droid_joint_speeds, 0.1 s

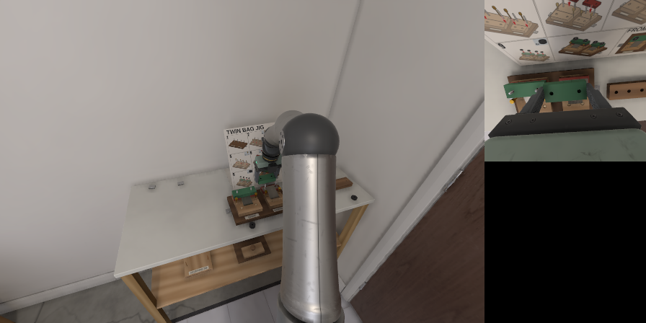R joints 20 33 2 91 2 49 -19, 601 -177 111, 15 0 -99, -2 -100 0, 79. Torso joints 450. Base. Camera 15 123 677, 77 -25 -59, -31 -95 0

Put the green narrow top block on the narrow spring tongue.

[0.12, 0.04, 0.00, -0.01, 0.02, -0.02, -0.13, 0.38, 0.000, 0.000, 0.000, 0.00]
